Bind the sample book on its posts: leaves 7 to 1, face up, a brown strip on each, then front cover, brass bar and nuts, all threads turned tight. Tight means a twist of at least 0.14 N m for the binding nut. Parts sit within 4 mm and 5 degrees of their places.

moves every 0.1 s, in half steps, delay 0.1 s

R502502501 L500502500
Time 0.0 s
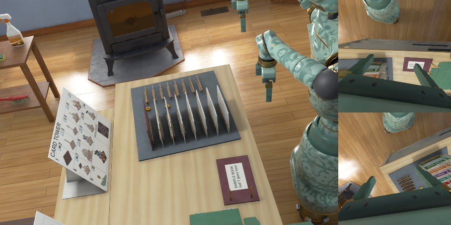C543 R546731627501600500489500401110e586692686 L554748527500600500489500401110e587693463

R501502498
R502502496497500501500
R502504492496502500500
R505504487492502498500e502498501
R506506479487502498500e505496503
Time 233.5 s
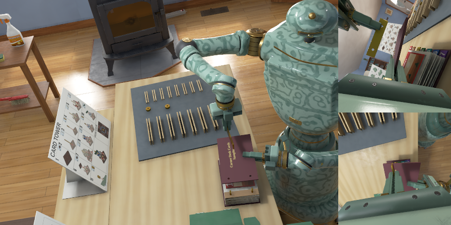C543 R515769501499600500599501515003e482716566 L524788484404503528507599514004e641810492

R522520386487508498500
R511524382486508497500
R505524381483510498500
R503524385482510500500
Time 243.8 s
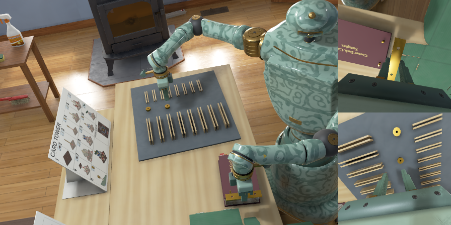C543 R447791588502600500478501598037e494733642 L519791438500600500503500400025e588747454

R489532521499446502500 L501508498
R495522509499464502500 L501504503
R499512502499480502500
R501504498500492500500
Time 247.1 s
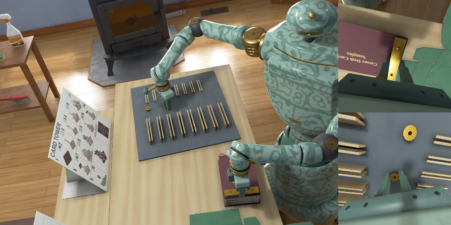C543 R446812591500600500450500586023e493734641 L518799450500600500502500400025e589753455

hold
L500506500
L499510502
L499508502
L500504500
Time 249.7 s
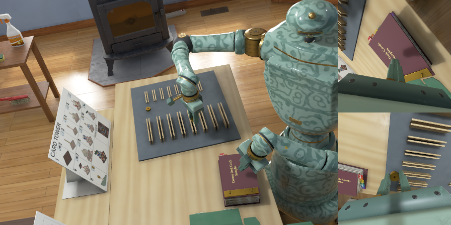C543 R482780528500600501450499587023e476731600 L521792472461589523553542426000e609767447

R558488399497496501500 L508502547526458520500
R556492403498488499500 L508500547523458521500
R551494405498476499500 L508500547523460521500
R544502410497464501500 L508500542523462521500
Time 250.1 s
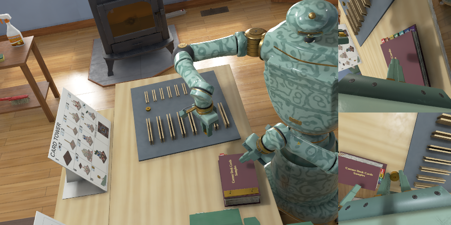C543 R495777506500600501446499584023e477728576 L522792482440577522564562455000e618779451

R535510414499454502500 L508502538523464521500
R527518421500448500500 L506508532519470516500
R522522426498446499500 L504518522512478511500
R518524426498448499500 L503528513506488505500
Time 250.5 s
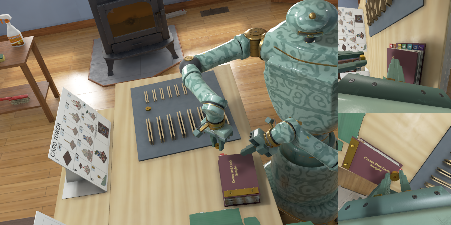C543 R503778487500600501422499562023e484731556 L524792490425564515562577484000e625791459

R520524425499446502500 L502534505
R529528425499446502500 L502530501
R537530427500446500500 L502522501499500502500
R550532433498446499500 L500514500
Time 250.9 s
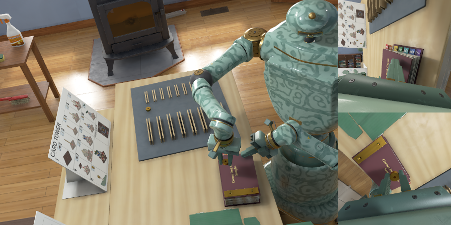C543 R510784468500600501402500522023e498740536 L524798492422562513561579489000e629796464

R560534441497446501500 L500508500
R562534453499448502500
R558530466500450500500 L500508500501500498500
R545520482498460499500
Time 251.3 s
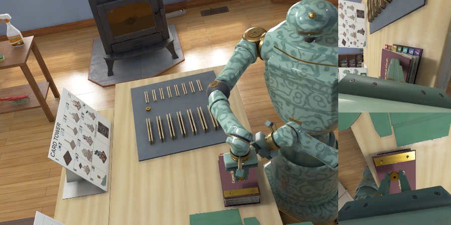C543 R524791456500600501402500482023e512744526 L524799492421561513560580489000e629796464

R529514492498474499500
R514508498500486500500
hold
hold
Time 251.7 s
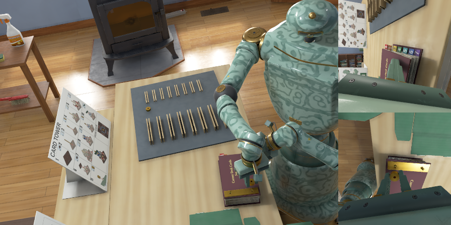C543 R529793454500600500406500465023e514746525 L524799492421561513560580490000e629796464

hold
hold
R499502493
R499504488
R500506482
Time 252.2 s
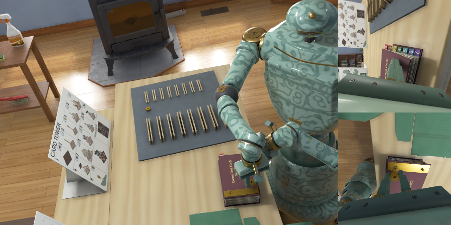C543 R529793453500600500406500465023e515746525 L524799492421561513560580490000e630796464

R498506481
R500504487
R500504496
R501508498
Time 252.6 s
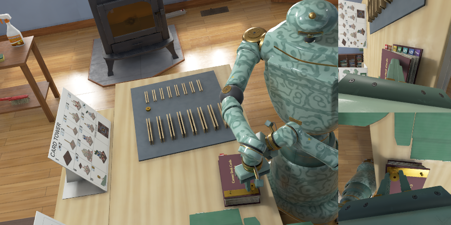C543 R529794450500600500406500466023e519745522 L524799492421560513560580490000e629796464

R498512499
R500512500
R499510502
R499508502
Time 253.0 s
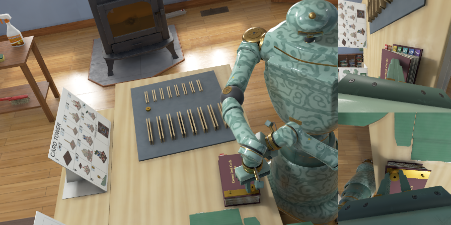C543 R529796450500600500406500466023e520746522 L524799492421561513560580490000e630796464

R500504500
hold
hold
R500504500
R500506500500506500500
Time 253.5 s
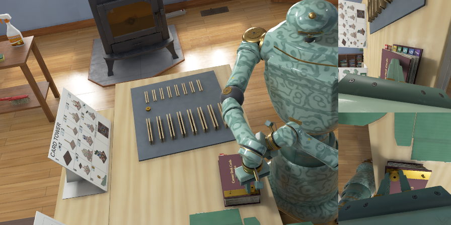C543 R529797450500600500406500466023e520746522 L524799492421561513560580490000e630796464

R500506500500544500500e496490503
R500506500498586499500
R499506502498604499500
R499506502499608502500
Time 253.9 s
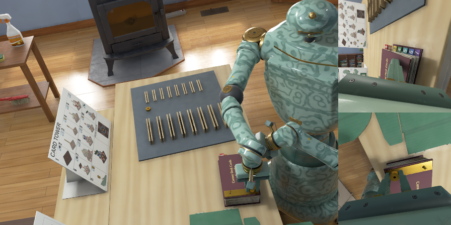C543 R529797450500600500400500508023e519745522 L524799492421561513560580490000e630796464

R499506502499610502500
R499506502500608500500
R499506502500608500500
R499506502499608502500e496486500
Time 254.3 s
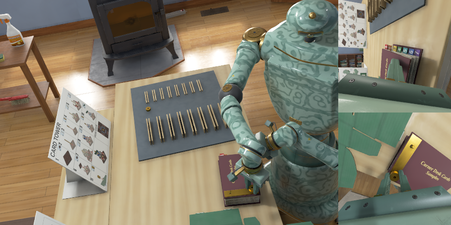C543 R529797450500600500438500579023e519744522 L524799492421560513560580490000e630796464

R499506502499608502500
R499506502498608499500
R499506502498608499500
R499506502500610500500
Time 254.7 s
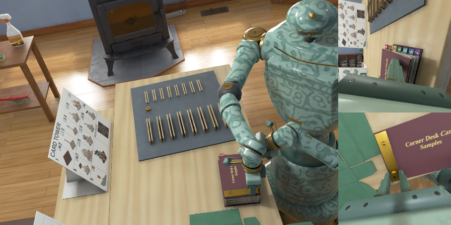C543 R529797450500600499515501599023e518741522 L524799492421560513560580490000e629796464

R499506502500610500500e500482500
R499506502500606500500
R499506502500608500500
R501506503497608501500
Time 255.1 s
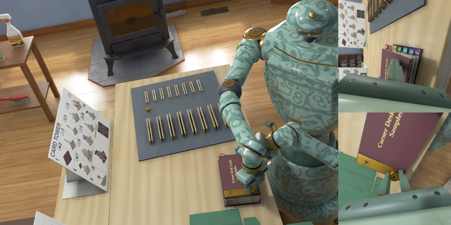C543 R529797450500600500583500555023e518738522 L524799492421560513560580490000e630796464

R502506501497606501500
R502504501500606500500e504482497
R502504501500608500500
R500504500498608499500
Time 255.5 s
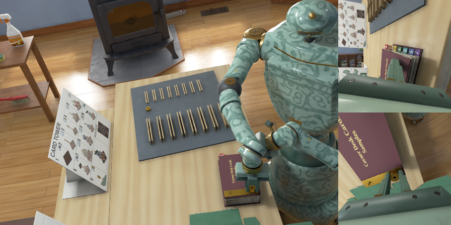C543 R529797450500600500597500477022e518735522 L524799492421561513560580490000e629796464

R500504500498606499500
R500504500497606501500
R500504500497608501500e504482497
R500504500498608499500
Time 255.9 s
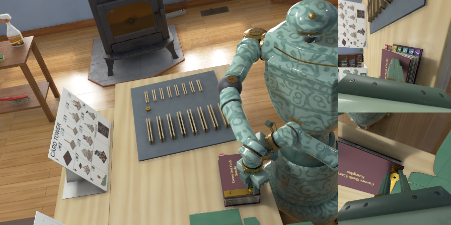C543 R529797450500600500549500413022e518732521 L524799492421561513560580490000e629796464

R500504500498608499500
R500504500497598501500
R500504500497560501500
R500504500500522500500
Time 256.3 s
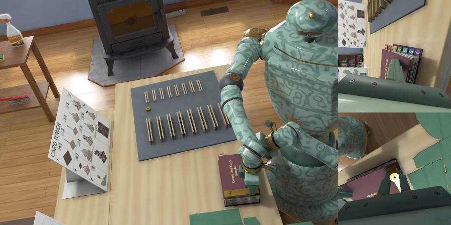C543 R529797450500600500474500403022e519729521 L524799492421561513560580490000e629796464

hold
hold
R500502500500450500511e499496502
R500500500500404500500
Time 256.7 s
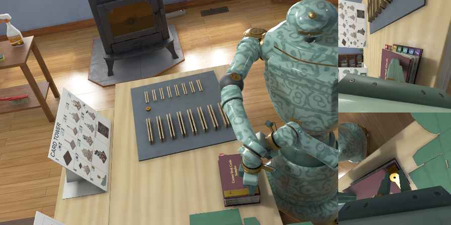C543 R529797450500600500487500401033e520729521 L524799492421561513560580490000e630796464

R500500500500390500500
R501502503502388501500
R499502502502388501500
R500502500502388501500
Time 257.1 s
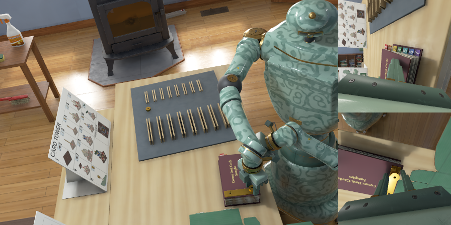C543 R529797450500600500558500419033e518731521 L524799492421561513560580490000e630796464

R500502500502390501500
R499502502503388499500e499510502
R499502502503388499500
R499502502500388500500
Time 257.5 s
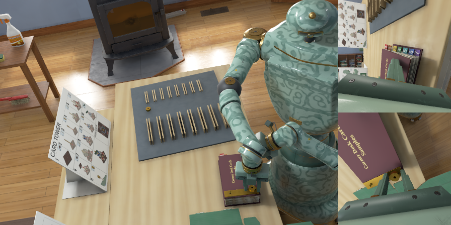C543 R529797450500600500599500490033e518735522 L524799492421561513560580490000e630796464

R500502500500388500500
R500502500502390501500
R500502500502388501500
R500502500502388501500e501508503
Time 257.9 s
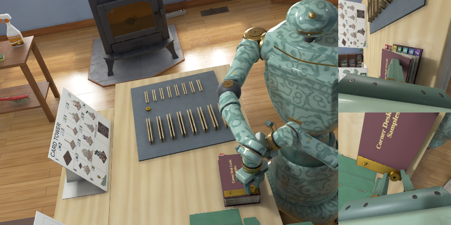C543 R529797450500600500573500569033e517738522 L524799492421561513560580490000e630796464

R500502500500390500500
R500500500500390500500
R500502500502388501500
R500502500502388501500
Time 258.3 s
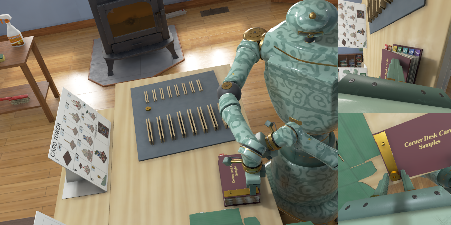C543 R529797450500600500496500600033e517741522 L524799492421561513560580490000e630796464

R500502500503388499500
R500502500501388498500e500504500
R500502500500388500500
R500502500500396500500
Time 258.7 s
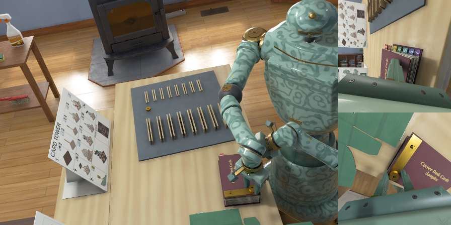C543 R529797450500600500422500562033e518743522 L524799492421561513560580490000e630796464

R501502498500436500500
R500502500500478500467
hold
hold
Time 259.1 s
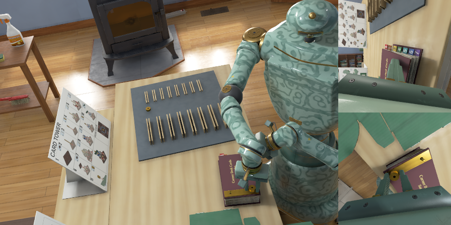C543 R529796450500600500404500527022e519745522 L524799492421560513560580490000e629796464

hold
R500502500500508500500
R500502500500548500500
R500502500499592502500
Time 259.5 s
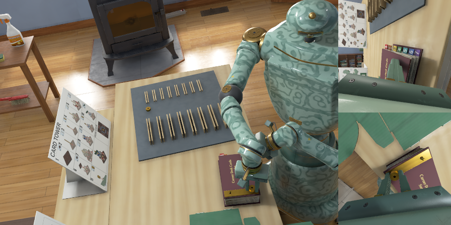C543 R529796450500600500406500535022e519745522 L524799492421561513560580490000e629796464

R499502502499610502500
R499502502498612499500e493484501
R499502502498612499500
R499502502499614502500
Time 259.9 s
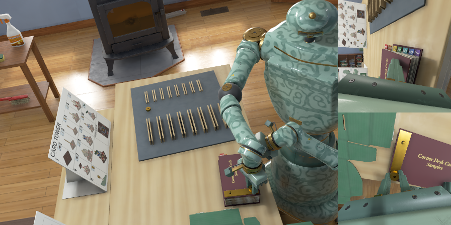C543 R529797450500600500462500592022e518743522 L524799492421560513560580490000e630796464

R499502502499614502500
R499502502497614501500
R499502502498614499500e495482502
R501502503498614499500
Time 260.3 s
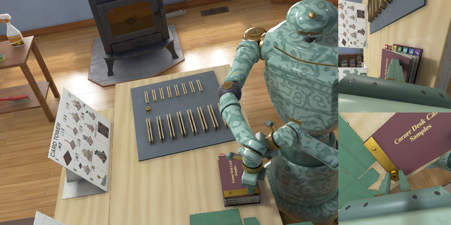C543 R529797450500600500547500588022e518740522 L524799492421560513560580490000e630796464

R501500503500614500500
R501500503500612500500
R501500503499614502500
R501500503500614500500e500480500
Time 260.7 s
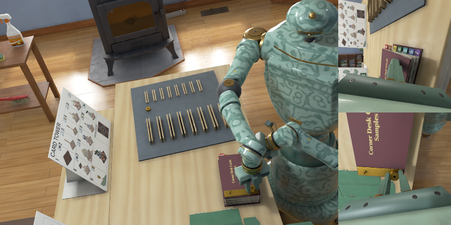C543 R529797450500600500598500522022e518737522 L524799492421560513560580490000e630796464

R501500503498614499500
R501500503499614502500
R502500501500612500500
R502500501498614499500e504478497
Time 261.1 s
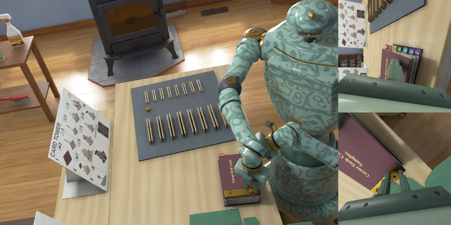C543 R529797450500600500579500439022e518734522 L524799492421560513560580490000e629796464

R502500501497614501500
R502500501497614501500
R502500501498614499500
R503500499498606499500
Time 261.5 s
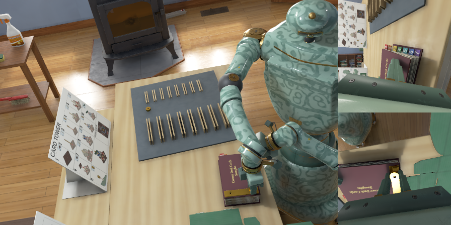C543 R529797450500600500503500400022e519730521 L524799492421560513560580490000e629796464

R503500499498564499500
R501500498498522499500
hold
hold
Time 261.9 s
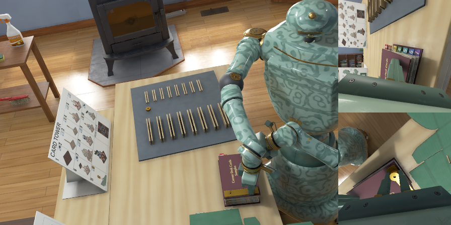C543 R529797450500600500464500407022e520729521 L524799492421561513560580490000e629796464

R503498499499452502511e499494502
R503498499499404502500
R503500499500388500500
R500504500501388498500
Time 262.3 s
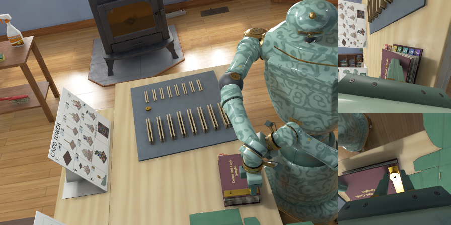C543 R529796450499600500510500401033e519729521 L524799492421560513560580490000e630796464

R499504502500388500500
R499502502502390501500
R500502500502390501500e500510500
R500504500502388501500
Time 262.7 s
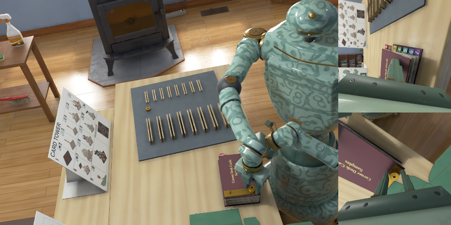C543 R529796450500600500581500442033e518733522 L524799492421561513560580490000e630796464

R499502502502388501500
R499502502502390501500
R499502502502388501500
R500502500500388500500
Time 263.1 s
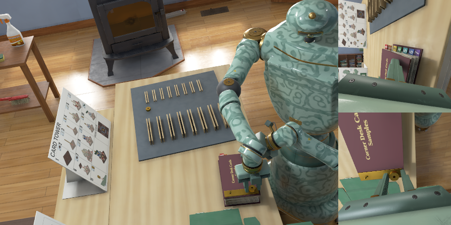C543 R529796450500600500594500534033e517737522 L524799492421561513560580490000e629796464

R500504500500388500500e499508502
R500502500502390501500
R500502500502390501500
R500504500502388501500
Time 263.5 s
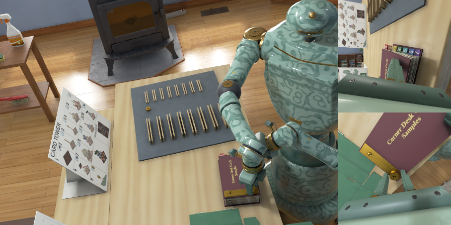C543 R529796450500600500545500589033e517739522 L524799492421561513560580490000e630796464

R498502499501388503500
R500502500500388500500
R500502500500388500500
R500504500502390501500
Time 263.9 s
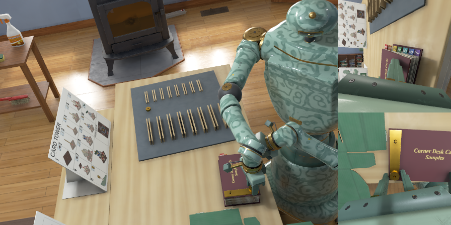C543 R529796450500600499462501593033e518742522 L524799492421561513560580490000e630796464

R500502500502390501500e503504499
R500502500502396501500
R500502500500434500500
R503502499500478500467
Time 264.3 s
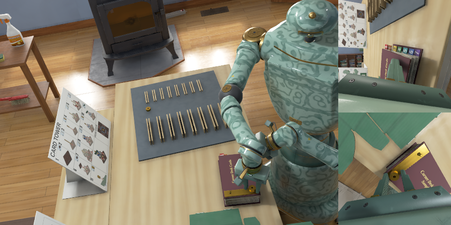C543 R529796450500600500408500539033e519744522 L524799492421561513560580490000e630796464

R500502500
hold
hold
R500502500500508500500
R500502500498548499500
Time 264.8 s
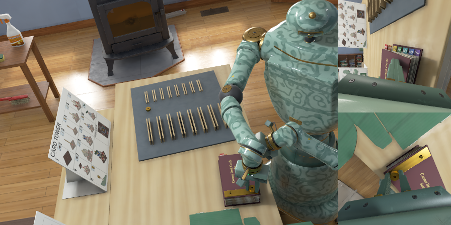C543 R529797450500600500407500536023e519745522 L524799492421561513560580490000e630796464

R500502500498592499500
R500502500498610499500
R500502500498614499500e494482499
R500502500500612500500
